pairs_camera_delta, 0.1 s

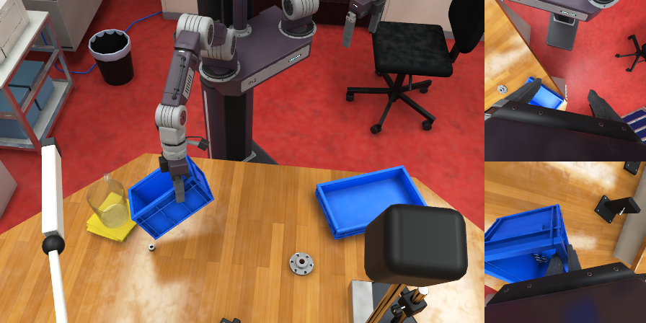R -182 99 1296, 0 83 56, 30 54 -79, 12. L 371 -399 1412, 0 61 80, 78 -50 38, 110. Camera 1373, 0 -61 -79

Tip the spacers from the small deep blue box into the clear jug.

R: position x=-24 y=-11 z=-26 rotation rx=-3.9 ry=+7.6 rz=+2.2 grip=-11 | L: position x=+0 y=+0 z=+0 rotation rx=-0.1 ry=+0.0 rz=+0.0
